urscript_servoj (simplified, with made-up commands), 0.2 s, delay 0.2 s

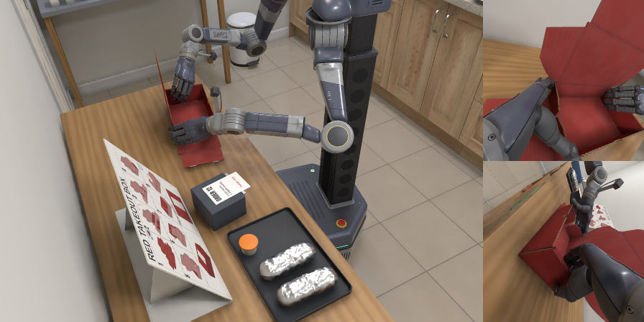R joints 45 31 -56 94 62 -70 -86, 524 -96 45, 54 12 -83, -6 99 11, 38, tips 15 19 124, 21 72 125, 4 73 125, -13 73 121, -27 75 109. L joints 74 43 -93 97 78 -40 32, 500 105 56, -2 -84 -54, -99 -4 9, 96, tips 17 37 106, 21 -130 107, 4 -130 108, -13 -131 104, -30 -124 84. Torso joints 586. Base. Camera 558 1266 916, -13 -73 -67, -97 24 -6
right: servoj([0.7804, 0.5401, -0.9808, 1.6402, 1.0890, -1.2236, -1.4926])
right: rq_move(154)
right: set_thumb([0.015, 0.019, 0.124])
right: set_index([0.021, 0.072, 0.125])
right: set_middle([0.004, 0.073, 0.125])
right: set_ring([-0.013, 0.073, 0.121])
right: set_little([-0.027, 0.075, 0.109])
left: servoj([1.2854, 0.7515, -1.6287, 1.6844, 1.3604, -0.6896, 0.5662])
left: rq_move(0)
left: set_thumb([0.017, 0.037, 0.106])
left: set_index([0.021, -0.130, 0.107])
left: set_middle([0.004, -0.130, 0.108])
left: set_ring([-0.013, -0.131, 0.104])
left: set_little([-0.030, -0.124, 0.084])
set_torso([0.586])
set_base([0.000, 0.000, 0.0000])

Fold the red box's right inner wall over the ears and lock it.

right: servoj([0.8679, 0.3668, -1.0562, 1.7489, 0.8532, -1.0657, -1.6103])
right: rq_move(188)
right: set_thumb([0.015, 0.023, 0.124])
right: set_index([0.021, 0.066, 0.125])
right: set_middle([0.004, 0.067, 0.125])
right: set_ring([-0.013, 0.066, 0.121])
right: set_little([-0.027, 0.068, 0.109])
left: servoj([1.3050, 0.7238, -1.6454, 1.6691, 1.3755, -0.6618, 0.4852])
left: set_thumb([-0.002, 0.028, 0.110])
left: set_index([0.020, -0.130, 0.108])
left: set_middle([0.004, -0.130, 0.109])
left: set_little([-0.030, -0.125, 0.084])
set_base([0.000, 0.000, -0.0001])
